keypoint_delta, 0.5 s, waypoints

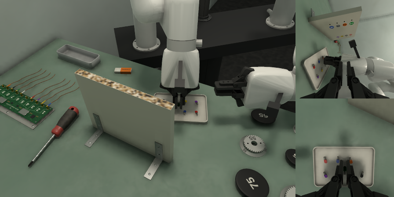R 61 495 484, -4 95 -32, -99 0 12, 7. L 173 422 446, -100 0 2, 0 -99 17, 10. Camera 1339, -4 71 71, 100 6 0

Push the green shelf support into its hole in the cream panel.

R502465507501512555517510536 L500500500500496501500504499
